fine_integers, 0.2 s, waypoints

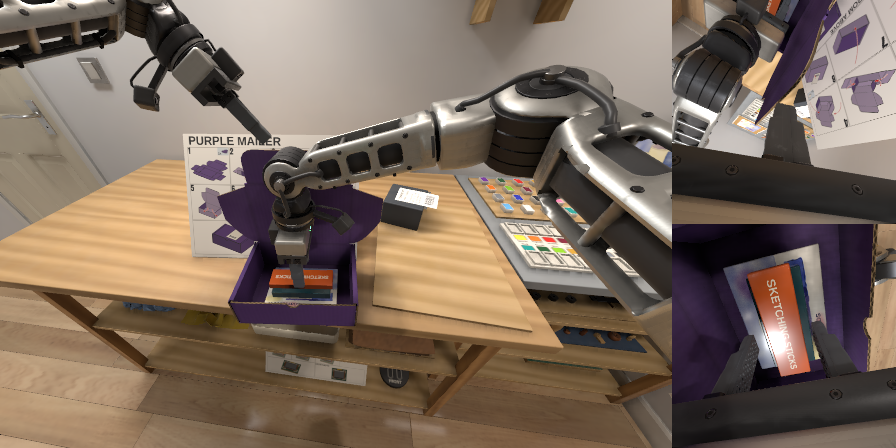R 435 15 74, 0 1 -100, -99 17 0, 56. L 530 57 310, -10 -61 -79, 98 5 -17, 0. Base. Head -8 38. Camera 125 -12 426, 78 -11 -62, -14 -99 0
43537,1477,7402,-20251,23946,122,5603,53003,5650,31009,17861,20000,-7832,0,0,0,0,-1398,6646

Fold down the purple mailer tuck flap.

42980,-2484,10402,-20268,23972,94,5903,52299,4234,30009,18017,19883,-7883,0,20,-5,2,-1377,6634
